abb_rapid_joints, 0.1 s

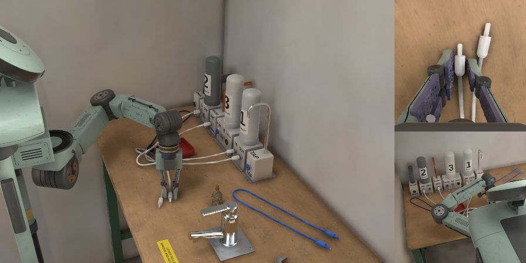R joints -57 96 72 129 -112 -92 35, 564 -87 22, -6 -17 -98, -94 33 0, 19. Torso joints 582. Base. Camera 202 -1207 949, 33 80 -51, 93 -38 1
MoveAbsJ [-57.2,95.7,71.5,128.6,-112.0,-92.3,34.9], vmax, fine, tool0;
g_MoveTo 19.0;
Set_torso [582.1];
Set_base [0.0,0.0,0.0];

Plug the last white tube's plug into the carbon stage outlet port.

MoveAbsJ [-58.3,95.2,71.6,128.2,-111.7,-92.9,36.3], vmax, fine, tool0;
Set_base [-0.2,0.0,0.0];
